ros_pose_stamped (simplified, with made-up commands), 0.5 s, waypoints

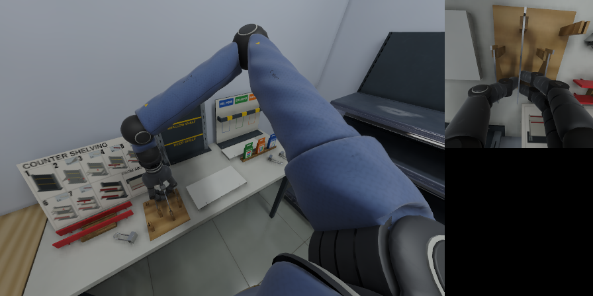R 621 -10 72, 8 0 -100, -5 100 0, 0, tips 0 -10 176, 15 9 177, -15 9 177. Base. Camera 133 -45 656, 69 -38 -61, -48 -88 0
pose: {position: {x: 0.6207, y: -0.0099, z: 0.0721}, orientation: {x: -0.023, y: 0.999, z: -0.001, w: 0.041}}
gripper: {position: 0.0000}
thumb: {thumb_x: 0.0000, thumb_y: -0.0097, thumb_z: 0.1757}
index: {index_x: 0.0152, index_y: 0.0094, index_z: 0.1771}
middle: {middle_x: -0.0152, middle_y: 0.0091, middle_z: 0.1775}
base: {forward: 0.0000, left: 0.0000, turn_left: 0.000}

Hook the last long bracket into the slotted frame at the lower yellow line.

pose: {position: {x: 0.6314, y: -0.0298, z: 0.1495}, orientation: {x: -0.023, y: 0.999, z: -0.002, w: 0.041}}
thumb: {thumb_x: 0.0000, thumb_y: 0.0107, thumb_z: 0.1651}
index: {index_x: 0.0152, index_y: -0.0069, index_z: 0.1696}
middle: {middle_x: -0.0152, middle_y: -0.0075, middle_z: 0.1696}
